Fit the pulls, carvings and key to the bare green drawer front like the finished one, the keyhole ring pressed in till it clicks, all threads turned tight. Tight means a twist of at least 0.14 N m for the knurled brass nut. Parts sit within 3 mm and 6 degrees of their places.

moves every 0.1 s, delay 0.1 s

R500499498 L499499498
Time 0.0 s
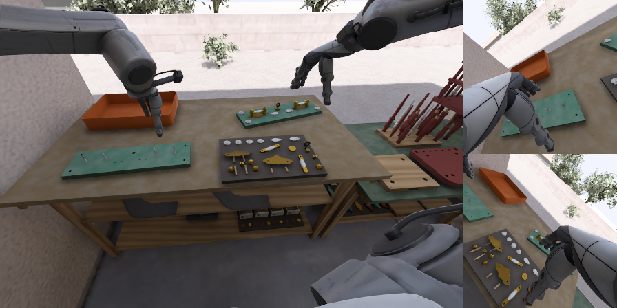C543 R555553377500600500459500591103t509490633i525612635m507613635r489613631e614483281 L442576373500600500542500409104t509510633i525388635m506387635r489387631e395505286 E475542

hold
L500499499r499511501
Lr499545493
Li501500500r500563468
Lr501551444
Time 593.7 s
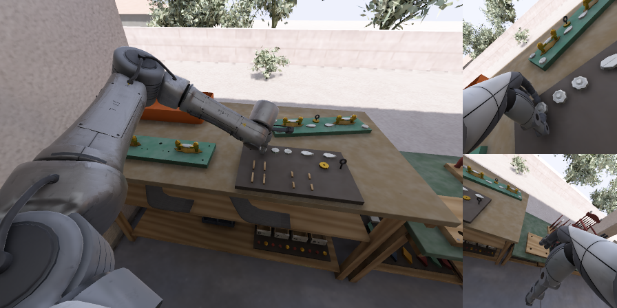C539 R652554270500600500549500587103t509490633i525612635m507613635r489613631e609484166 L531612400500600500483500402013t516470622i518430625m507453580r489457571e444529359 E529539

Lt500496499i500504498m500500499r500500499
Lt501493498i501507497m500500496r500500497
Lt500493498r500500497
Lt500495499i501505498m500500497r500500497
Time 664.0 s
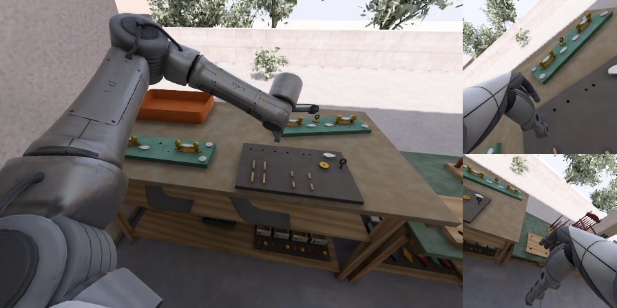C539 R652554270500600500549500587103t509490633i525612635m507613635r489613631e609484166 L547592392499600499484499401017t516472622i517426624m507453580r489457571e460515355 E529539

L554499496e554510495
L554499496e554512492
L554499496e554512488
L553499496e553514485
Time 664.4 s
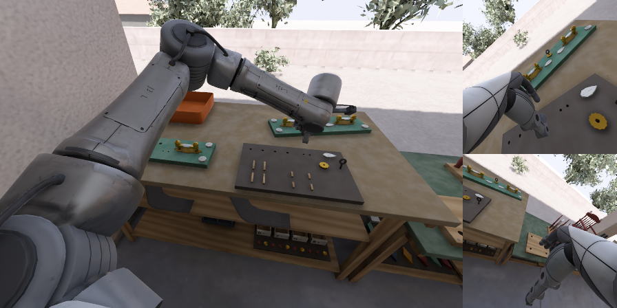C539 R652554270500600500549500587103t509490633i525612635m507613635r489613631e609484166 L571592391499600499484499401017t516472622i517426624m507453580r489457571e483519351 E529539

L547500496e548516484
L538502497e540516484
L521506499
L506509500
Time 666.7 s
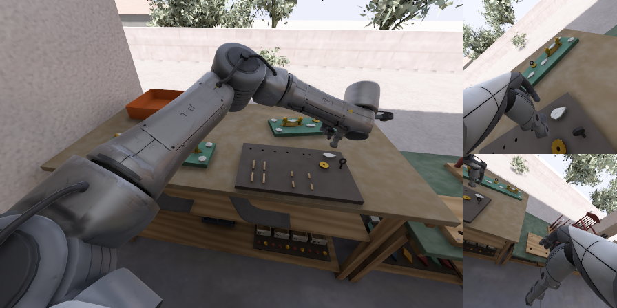C539 R651554270500600500549500587103t509490633i525612635m507613635r489613631e609484166 L590596390500600500484500401017t516472622i517426624m507453580r489457571e499526346 E529539

L507505499
L508515498
L506524498
L502527500
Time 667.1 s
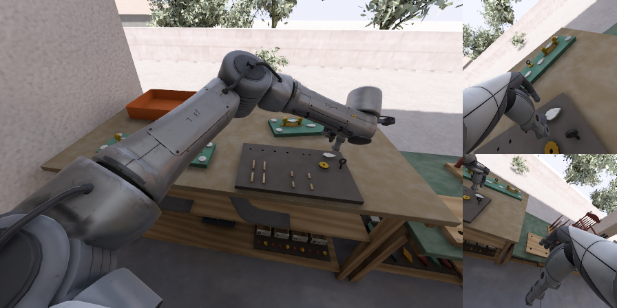C539 R651554270500600500549500587103t509490633i525612635m507613635r489613631e608484166 L594602390500600500484500401018t516473622i517425624m507453580r489457571e503531345 E529539

L499526500500501499500e505516500
L498518500
L498511499
L499505499
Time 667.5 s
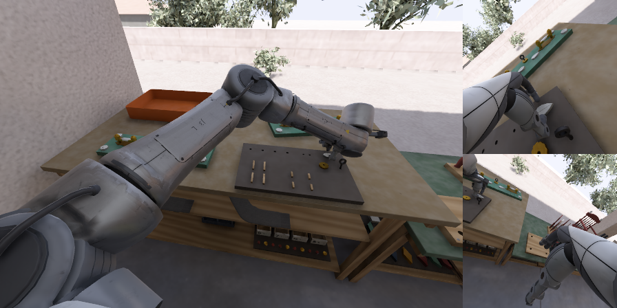C539 R651554270500600500549500587103t509490633i525612635m507613635r489613631e609484166 L594611389500600500483500402018t516473622i517425624m507453580r489457571e504536345 E529539

L499502499
hold
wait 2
Lt500497500i500504500
Lt501495500i501505500
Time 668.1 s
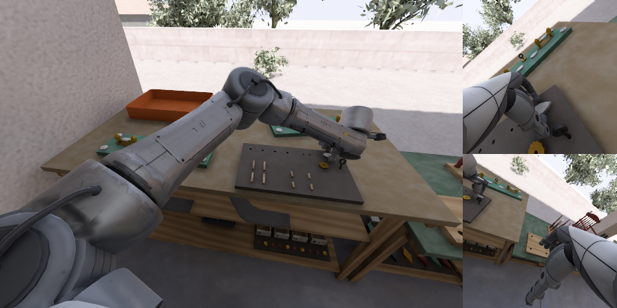C539 R651554270500600500549500587103t509490633i525612635m507613635r489613631e609484166 L594612389500600500483500402018t516473622i517425624m507453580r489457571e504537345 E529539

Li501505500
Lt501495500i501505500
Lt500496500i500505500
Lt501496500i500505500
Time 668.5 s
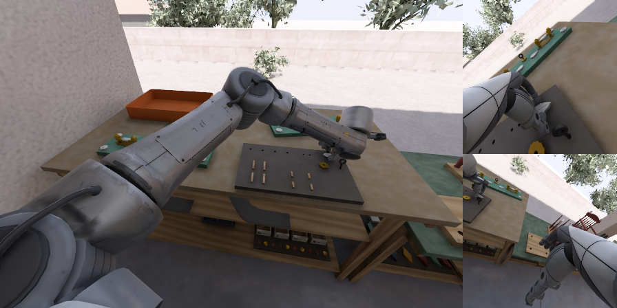C539 R651554270500600500549500587103t509490633i525612635m507613635r489613631e609484166 L594612389500600500483500402009t517468622i518431624m507453580r489457571e504537345 E529539

Lt500498499i500503498
Lt500496498i501505497m500500497r500500497
hold
Lt500495499m500500496r500500497
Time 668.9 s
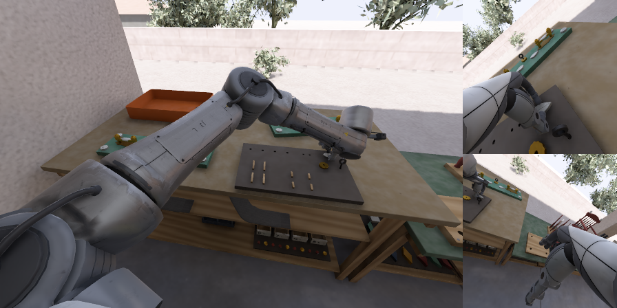C539 R651554270500600500549500587103t509490633i525612635m507613635r489613631e609484166 L594612389500600500483500402008t517467622i518433623m507453577r489456569e504537345 E529539

Lt500494499i500505499m500500497r500500497
Lt500494499i501505499m500500497r500500497
L499498500t500494498m500500497r500500497
L498495500
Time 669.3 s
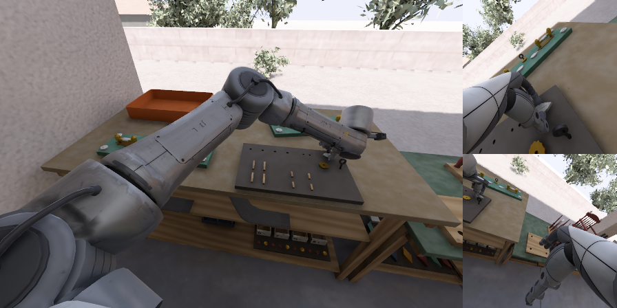C539 R651554270500600500549500587103t509490633i525612635m507613635r489613631e609484166 L594612390500600500483500402007t517467622i519433624m507453573r489456565e504537345 E529539

L498491499t500494498m500500497r500499497
L499488499
L499485499t500495499i501506498m500500497r500499497
L498482500
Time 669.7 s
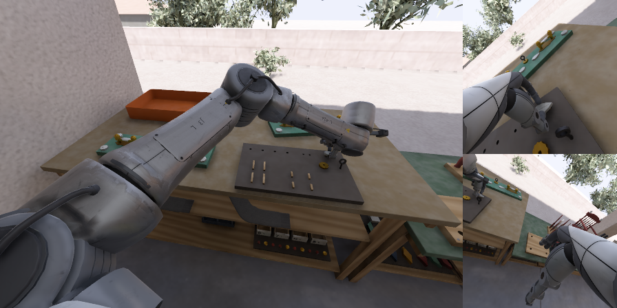C539 R651554270500600500549500587103t509490633i525612635m507613635r489613631e608484166 L594608389500600500483500402007t517466622i519433624m507453570r489455562e503534345 E529539

L498485500m500499498r500499499
L499492499
L499497499t500494498i500506497m500498499r500498499
hold
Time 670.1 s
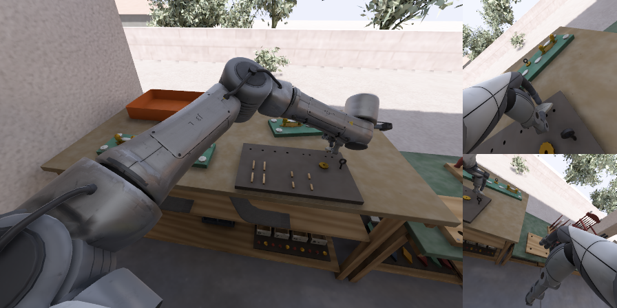C539 R651554270500600500549500587103t509490633i525612635m507613635r489613631e609484166 L594604389500600500483500401008t517466622i519433624m507452568r489454561e503532345 E529539

hold
L499492499
L497485500
L488477500e491483502
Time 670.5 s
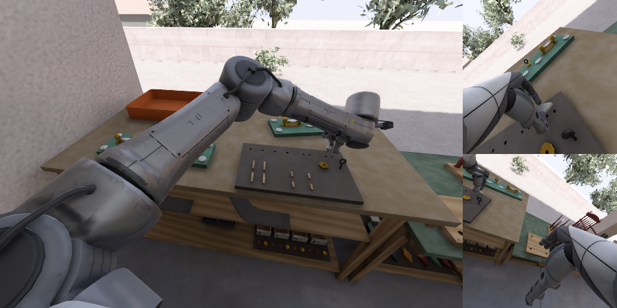C539 R651554270500600500549500587103t509490633i525612635m507613635r489613631e608484166 L594601389500600500483500402008t517466622i518433624m507451568r489453560e502531345 E529539

L477472500
L462475501
L450485503
L445493503500500500500e451485515
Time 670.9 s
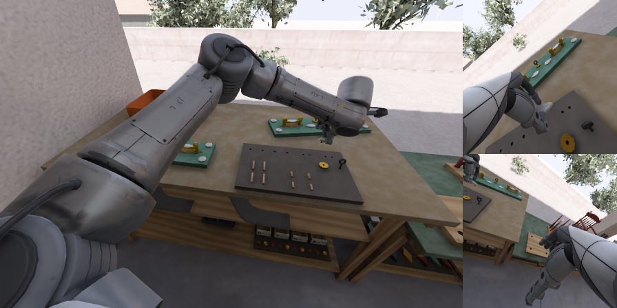C539 R651554270500600500549500587103t509490633i525612635m507613635r489613631e609484166 L579592390501600500483501402008t517466622i518433624m507451568r489453560e487521350 E529539

L445497503e452488512
L445499502e451489509
L444500502499499500500
L444500503
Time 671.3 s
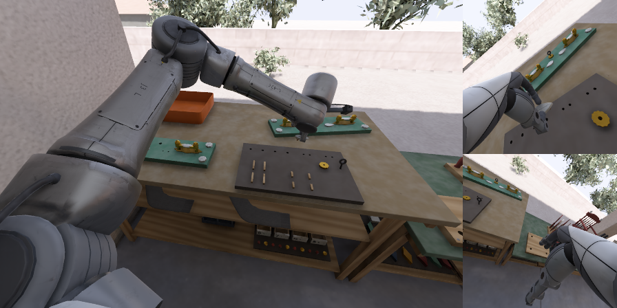C539 R652554270500600500549500587103t509490633i525612635m507613635r489613631e609484166 L557591391501600501483501401008t517466622i518433624m507451568r489453560e465515354 E529539

L444500503
L444500503500500500500e450496499
L443500502e450496496
L444499502e450500494
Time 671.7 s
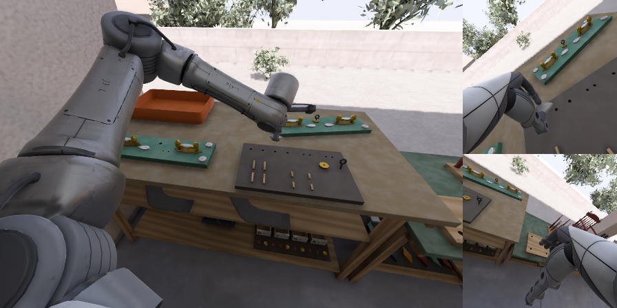C539 R652554270500600500549500587103t509490633i525612635m507613635r489613631e609484166 L533591392502600502483502401008t517466622i518433624m507451568r489453560e442514354 E529539

L445499502e451501491
L445500503499499500500t500494498e452501488
L445500503500499500500t500494498e452501485
L445500502t500494498
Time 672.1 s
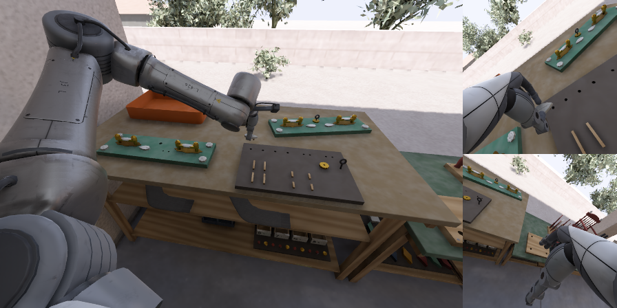C539 R652554270500600500549500587103t509490633i525612635m507613635r489613631e609484166 L510591394502600502484502401008t517466622i518433624m507451568r489453560e420514349 E529539

L445500502t500494498
L445500502t500494498
L446499502t500494498
L446499502500499500500t500494498
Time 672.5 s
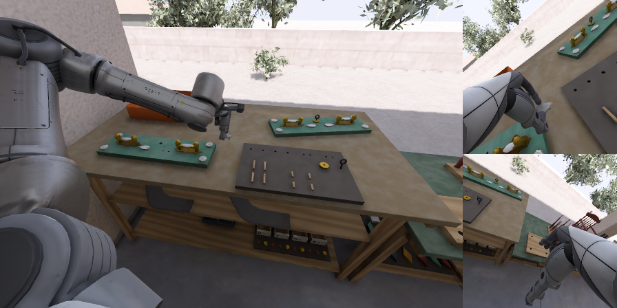C539 R652554270500600500549500587103t509490633i525612635m507613635r489613631e610484166 L487591395502600502484502401008t517466622i518433624m507451568r489453560e400517339 E529539

L445499502t500494498
L446499502500500499500t500494498
L446499502t500494498
L446499502t499494498
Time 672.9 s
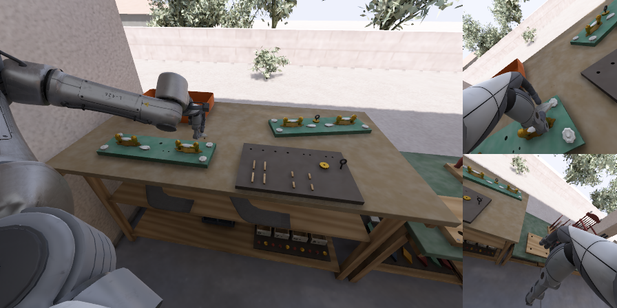C539 R652554270500600500549500587103t509490633i525612635m507613635r489613631e610484166 L464591396503600502484502401008t517466622i518433624m507451568r489453560e383520325 E529539

L445500502t499494498
L446503502500499500500t499494498
L448508502t499494498
L455517501t499494498
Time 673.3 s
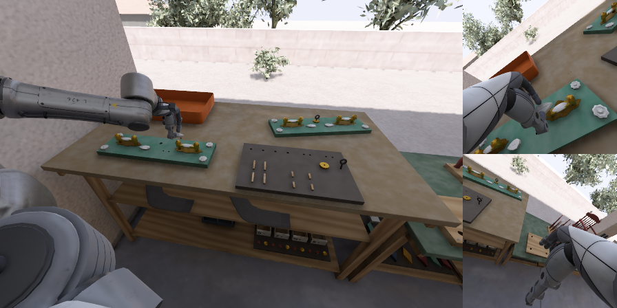C539 R652554270500600500549500587103t509490633i525612635m507613635r489613631e610485167 L441593397504600502485502401008t517466622i518433624m507451568r489453560e372522311 E529539

L464525501t499494498
L479526500t499494498
L491522499t499494498
L499515499t499494498
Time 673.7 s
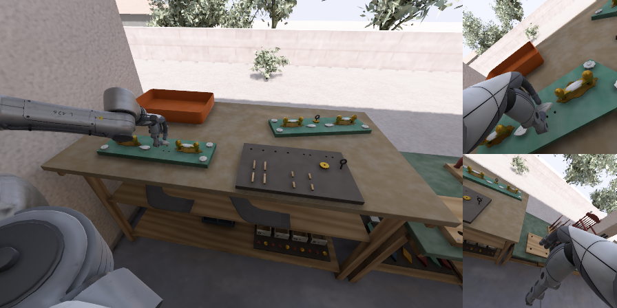C539 R652554270500600500549500587103t509490633i525612635m507613635r489613631e610485167 L431603398504600502485502401008t517466622i518433624m507451568r489453560e371523308 E529539

L500509499t499494498
L500503499t499494498
L500501499t499494498
Lt499494498
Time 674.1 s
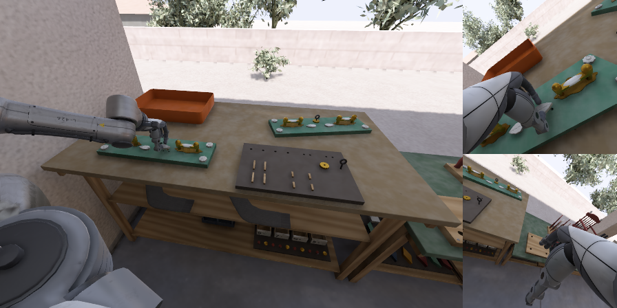C539 R652554270500600500549500587103t509490633i525612635m507613635r489613631e610484167 L431606398503600502485502401008t517466622i518433624m507451568r489453560e371523309 E529539

Lt499494498
Lt499494498
Lt499494498
Lt499494498
Lt499494498
L501498499t499494498
Lt499494498
L501499499t499494498
Lt499494498
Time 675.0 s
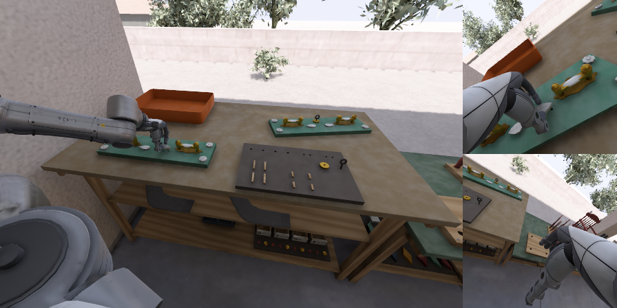C539 R652554270500600500549500587103t509490633i525612635m507613635r489613631e610484167 L431606398503600502485502401008t517466622i518433624m507451568r489453560e371523309 E529539

Lt499494498
Lt499494498
Lt499494498
Lt499494498
Lt499494498
Lt499494498
Lt499494498
L500499498501500499500t499494498
L500499498502501497500t499494498
L499500498501501496500t499494498
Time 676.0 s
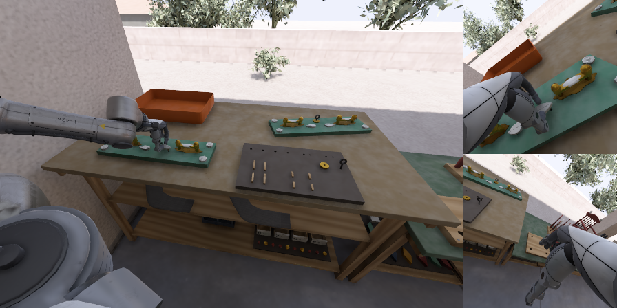C539 R652554270500600500549500587103t509490633i525612635m507613635r489613631e610484166 L431606398505600503485504401008t517466622i518433624m507451568r489453560e371523308 E529539

L499502499t499494498
L500504499t499494498
L501504499t499494498
L500503499t499494498
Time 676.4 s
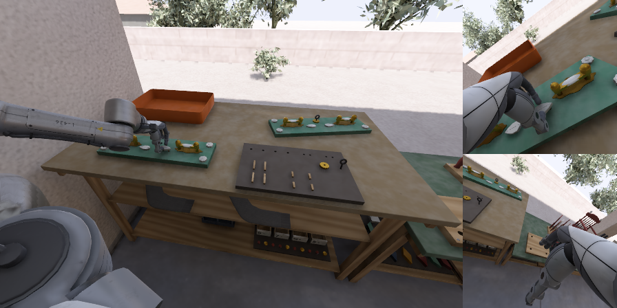C539 R652554270500600500549500587103t509490633i525612635m507613635r489613631e610484167 L431608397507600503484504401008t517466622i518433624m507451568r489453560e371523308 E529539

L500503499t499494498
L500504499t498494498i501506498
L500504499t498494498
L500502499t498494498
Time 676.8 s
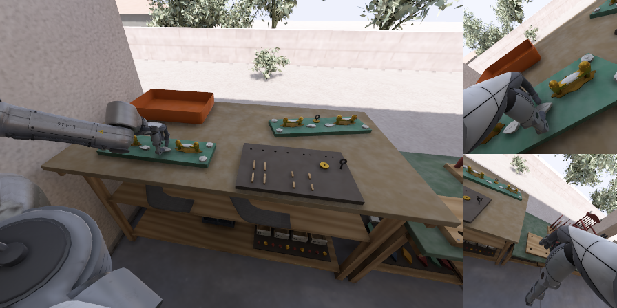C539 R652554270500600500549500587103t509490633i525612635m507613635r489613631e610484167 L431610398507600503484504401008t517466622i518433624m507451568r489453560e371523309 E529539

Lt498494498
Lt498494498
Lt498494498
Lt498494498
Lt499497499i501503499
Lt500499500i500501500
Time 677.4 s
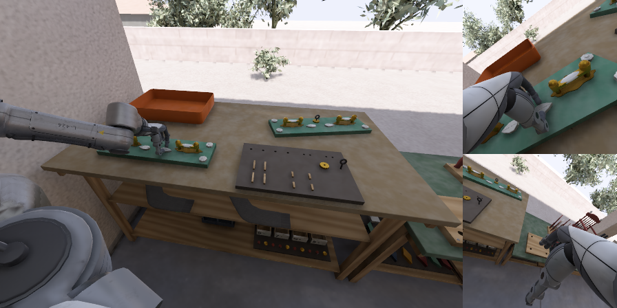C539 R652554270500600500549500587103t509490633i525612635m507613635r489613631e610484167 L431610398507600503484504401008t517466622i518433624m507451568r489453560e371523309 E529539

Lt500501500i500499500
hold
Lt500502500i500498500
Lt499505500i499495500m500501505r500502505
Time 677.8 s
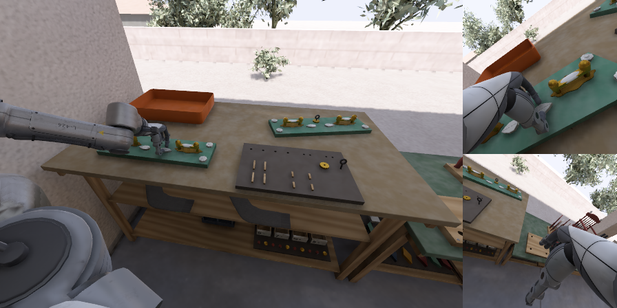C539 R652554270500600500549500587103t509490633i525612635m507613635r489613631e610484167 L431610398507600503484504401010t517467622i518432624m507451568r489453560e371523309 E529539

Lt499505500i499494500m500502508r500503507
Lm500502508r500503507
Lm500500506r500501506
Lm500500504
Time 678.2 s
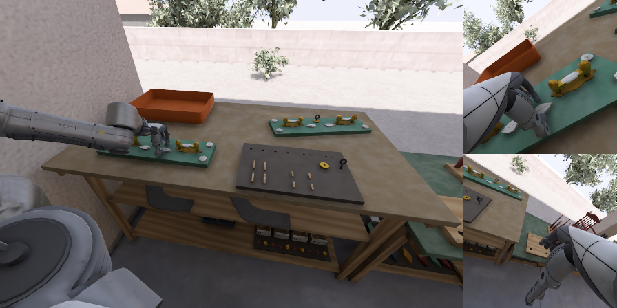C539 R652554270500600500549500587103t509490633i525612635m507613635r489613631e610484167 L431610398507600503484504401016t516472622i517426624m507453576r489456568e371523309 E529539

L500498499m500500503
L500495499r500500501
L500490499
L500484499
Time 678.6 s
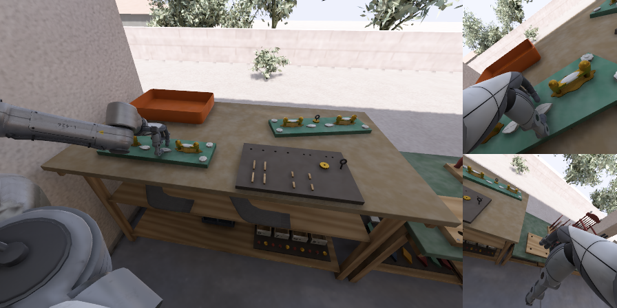C539 R652554270500600500549500587103t509490633i525612635m507613635r489613631e610484166 L431609397507600503484504401017t516472622i517426624m507453580r489456571e371523308 E529539

L500481499
L500481499
L500485499
L499492499
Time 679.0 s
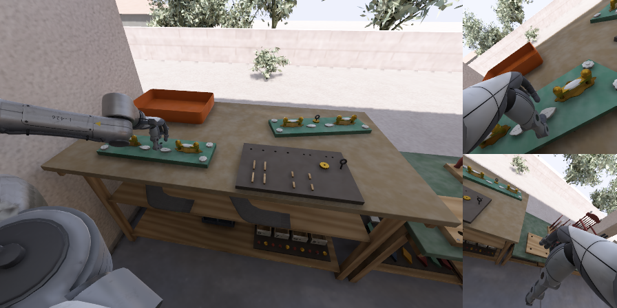C539 R652554270500600500549500587103t509490633i525612635m507613635r489613631e610484167 L431602398508600503484504401017t516472622i517426624m507453580r489456571e370522306 E529539

hold
L500499499
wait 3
Lt499502503i500497504m499500504
Lt497511509i501485510m499496521
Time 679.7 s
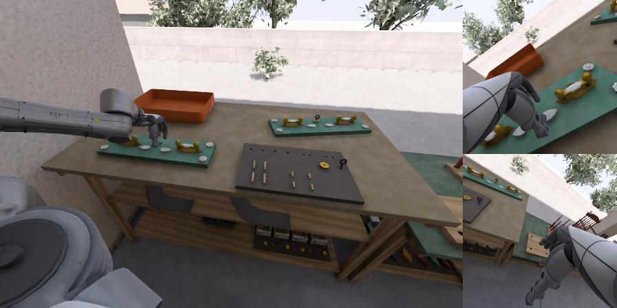C539 R652554270500600500549500587103t509490633i525612635m507613635r489613631e610484167 L431601398507600503484504401017t516472622i517425624m507453580r489456571e370522306 E529539

Lt495525512i502472511m498478543
Lt494532507i507470505m500444547
Li506483501m501446529
Li505491499m502460509
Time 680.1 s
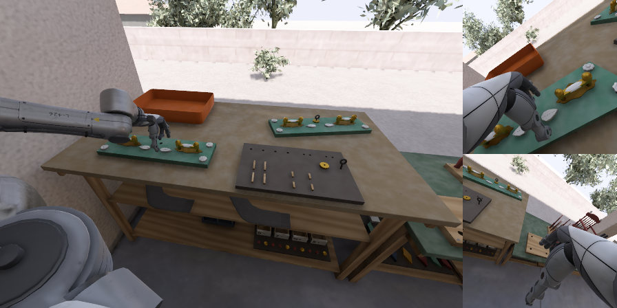C539 R652554270500600500549500587103t509490633i525612635m507613635r489613631e610484167 L431601397507600503484504401082t510502635i522393636m505414633r489456571e370522306 E529539

Lt499505498m501483500
Lt500503499
L500498499t500498500i501500500m500502500
L500493499t501494501i501503500m500507500
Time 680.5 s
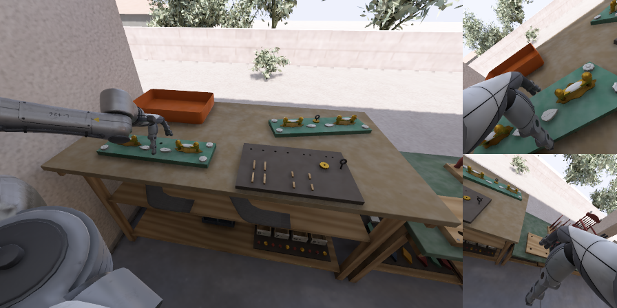C539 R652554270500600500549500587103t509490633i525612635m507613635r489613631e610484167 L431601397507600503484504401104t509510633i525389635m507388635r489456571e370522306 E529539

L502486499t501491501i500506500m500510500
L515481497t502490500i500508499m500510500
L532480495501502500500t502490500m500510501
L545486493500503501500t502490500i500506499m500511500
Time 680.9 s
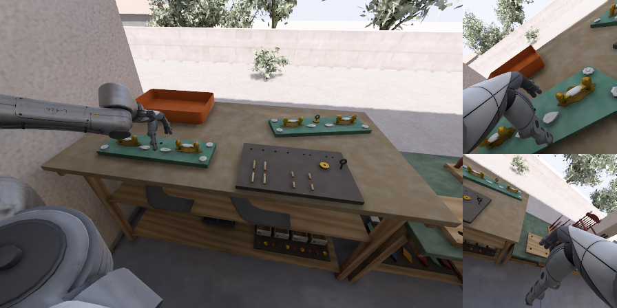C539 R652554270500600500549500587103t509490633i525612635m507613635r489613631e610484167 L436595397508600503484504401082t511498634i525399636m507400635r489456571e370522307 E529539

L553492492500503501500t502490500i500507500m500511500
L556496491500503501500t502490500i500509500m500511500
L556498491500503501500t502490500i500510500m500510500
L555499491499503500500t502490500i500511500m500505500e529497536
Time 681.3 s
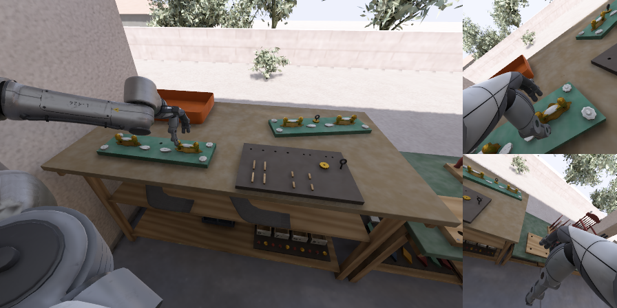C539 R652554270500600500549500587103t509490633i525612635m507613635r489613631e610484167 L458592394506600503480504402058t513485634i525408635m506415635r489456571e379522320 E529539

L556499491500503500500t500497500i500511500m500505500e532495536
L556498491500504500500t500498500i500505500m500504500
L555499491500504501500t500498500i500504500
L555499492500503501500t500497500i500501500
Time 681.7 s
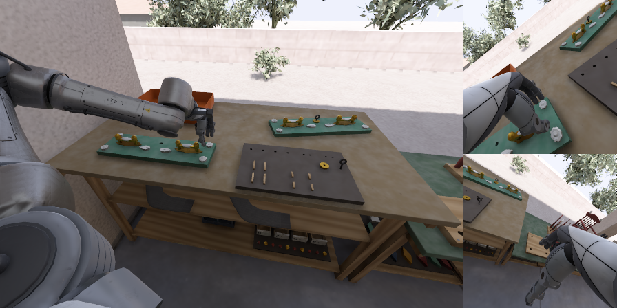C539 R652554270500600500549500587103t509490633i525612635m507613635r489613631e610484166 L482592390505600502475503403043t514479634i525419635m506421635r489456571e393520335 E529539

L556499491500503500500t500501500
L555499491500503500500t500501500e547497528
L555499492500503501500t500495499i500503499m500502499r500500499e550496526
L555499491500504501500t500499500i500501500m501500500r500500501e551497523
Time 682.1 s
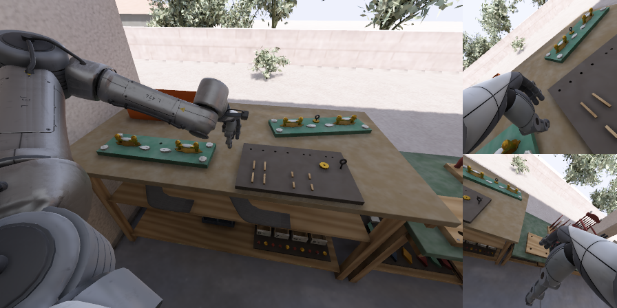C539 R652554270500600500549500587103t509490633i525612635m507613635r489613631e609484166 L506592387504600501471503404041t514478634i525421635m506422635r489456571e413519347 E529539

L555499491500503500500t500498500m500501500e551499520
L555499491500503500500t500501500m500499500r500500501e553500517
L555499492500503500500m500499500e553500513
L554499492500504500500t500501500
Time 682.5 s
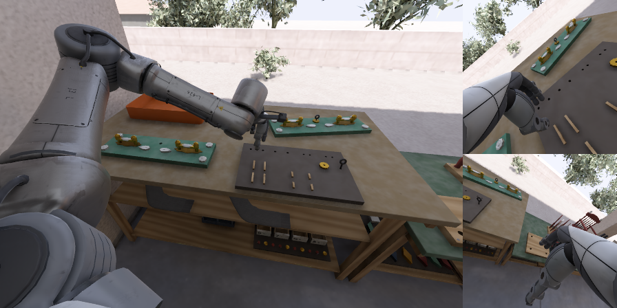C539 R652554270500600500549500587103t509490633i525612635m507613635r489613631e609484166 L530593383502600500466501406038t514476634i525421635m507423635r489456572e435519355 E529539

L554498491500504501500
L555498491501503501500
L554499491501503500500e554504501
L555499491500503500500e554503497
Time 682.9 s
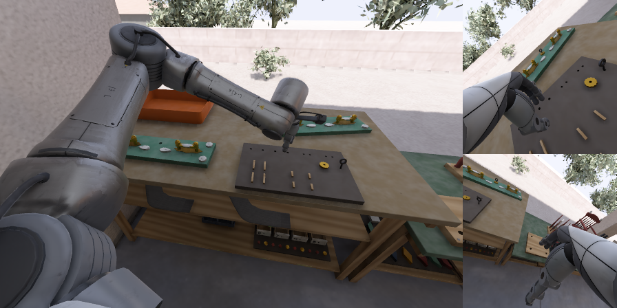C539 R652554270500600500549500587103t509490633i525612635m507613635r489613631e609484166 L554592380500600500461501408039t514477634i525421635m507422635r489456572e458519356 E529539

L553499492500503500500e553504494
L548501493501503500500e548507493
L540502494501502499500e539509493
L524506496e525508495
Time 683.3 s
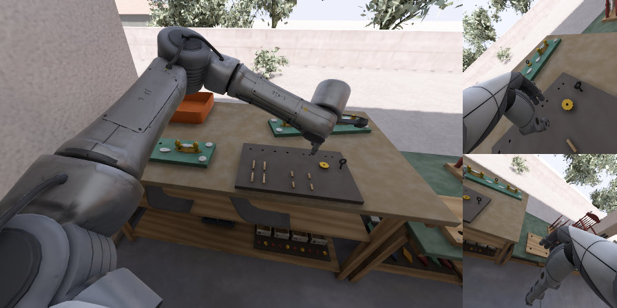C539 R652554270500600500549500587103t509490633i525612635m507613635r489613631e609484166 L576593377499600500457500410039t514477634i525421635m507422635r489456572e478522353 E529539

L508509499e511509499
L499507501
hold
L498501500
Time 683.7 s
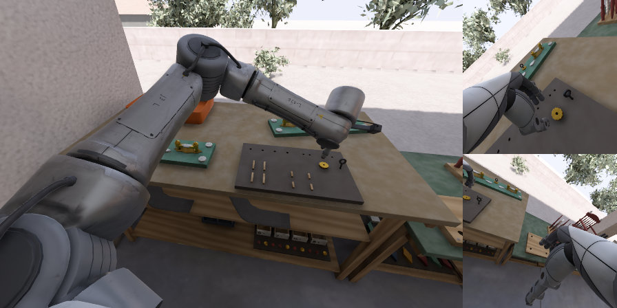C539 R651554270500600500549500587103t509490633i525612635m507613635r489613631e609484166 L580596376500600500457500410039t514477634i525421635m507422635r489456572e481524353 E529539

hold
hold
hold
hold
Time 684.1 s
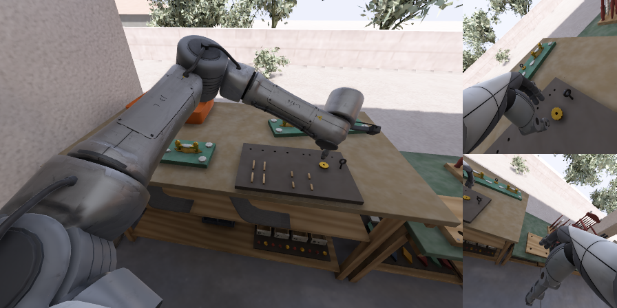C539 R652554270500600500549500587103t509490633i525612635m507613635r489613631e609484166 L580596376500600501457501410039t514477634i525421635m507422635r489456572e481524353 E529539

hold
L498499500
L497499500
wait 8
L502501498
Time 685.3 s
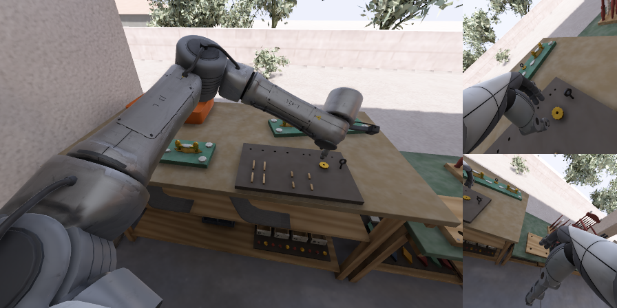C539 R652554270500600500549500587103t509490633i525612635m507613635r489613631e609484166 L580596376500600501457501410039t514477634i525421635m507422635r489456572e480524353 E529539

L506504496
L507512495
L506520495500499500500
L503524497
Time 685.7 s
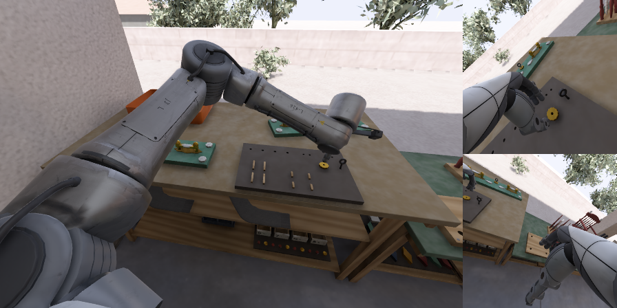C539 R652554270500600500549500587103t509490633i525612635m507613635r489613631e609484166 L583602375500600500458500409039t514477634i525421635m507422635r489456572e484527353 E529539

L500523499500499500500
L499517500
L499510500e505505499
L499504499e503502499
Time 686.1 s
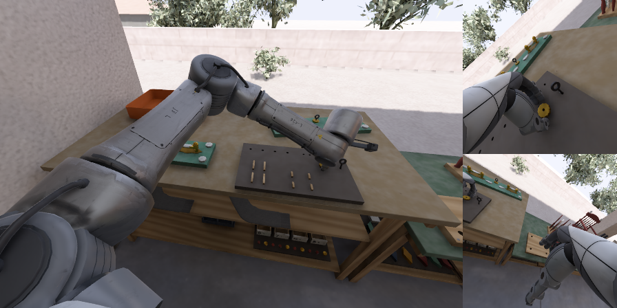C539 R651554270500600500549500587103t509490633i525612635m507613635r489613631e609484166 L583610375500600500459500409039t514477634i525421635m507422635r489456572e486532353 E529539

L499501499
hold
hold
Lt500497500i500503500m500503500
Lt501496500i500505500m500505500
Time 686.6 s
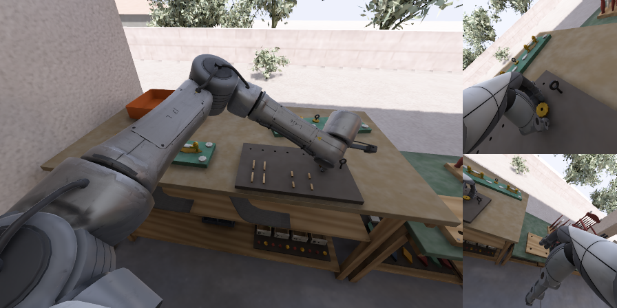C539 R652554270500600500549500587103t509490633i525612635m507613635r489613631e609484166 L583610375500600500458500409039t514477634i525422635m507422635r489456572e486532353 E529539

hold
Lt501497500i500505500m500505500
Lt500497500i500505500m500505500
Li500505500m500505500
